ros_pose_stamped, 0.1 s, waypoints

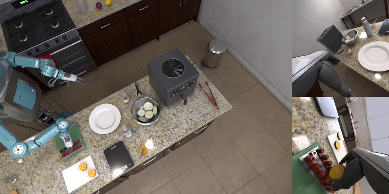R 429 -425 88, -44 -21 -87, 43 -90 0, 35, tips 15 11 124, 15 79 125, 7 43 72. L 562 -15 299, 0 0 -100, -100 0 0, 96, tips 15 12 123, 21 -106 124, 4 -106 125. Base. Camera 1086 -737 1418, -2 43 -90, 99 -12 -8
right_pose: {position: {x: 0.4288, y: -0.4248, z: 0.0882}, orientation: {x: 0.944, y: 0.213, z: -0.245, w: 0.055}}
right_gripper: {position: 0.0349}
right_thumb: {thumb_x: 0.0148, thumb_y: 0.0113, thumb_z: 0.1243}
right_index: {index_x: 0.0149, index_y: 0.0790, index_z: 0.1255}
right_middle: {middle_x: 0.0067, middle_y: 0.0433, middle_z: 0.0717}
left_pose: {position: {x: 0.5615, y: -0.0148, z: 0.2989}, orientation: {x: -0.708, y: 0.707, z: 0.000, w: 0.000}}
left_gripper: {position: 0.0960}
left_thumb: {thumb_x: 0.0152, thumb_y: 0.0120, thumb_z: 0.1231}
left_index: {index_x: 0.0212, index_y: -0.1057, index_z: 0.1242}
left_middle: {middle_x: 0.0041, middle_y: -0.1062, middle_z: 0.1253}
base: {forward: 0.0000, left: 0.0000, turn_left: 0.000}

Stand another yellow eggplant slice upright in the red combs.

right_pose: {position: {x: 0.4288, y: -0.4245, z: 0.0882}, orientation: {x: 0.944, y: 0.214, z: -0.246, w: 0.055}}
right_gripper: {position: 0.0322}
right_thumb: {thumb_x: 0.0150, thumb_y: 0.0130, thumb_z: 0.1242}
right_index: {index_x: 0.0151, index_y: 0.0770, index_z: 0.1252}
right_middle: {middle_x: 0.0067, middle_y: 0.0434, middle_z: 0.0718}
left_pose: {position: {x: 0.5615, y: -0.0153, z: 0.2987}, orientation: {x: -0.708, y: 0.707, z: 0.000, w: 0.000}}
base: {forward: -0.0002, left: -0.0003, turn_left: 0.000}
